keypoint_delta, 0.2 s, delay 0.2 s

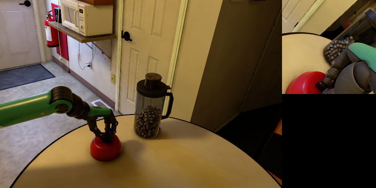R -93 589 658, 26 96 -6, 67 -14 73, 8, tips 21 43 153, 30 71 155, 6 71 154. Camera 1423, 5 50 86, 100 -9 0

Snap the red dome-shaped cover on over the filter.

R500500500505499505495501494t502518494i500489496m500496498
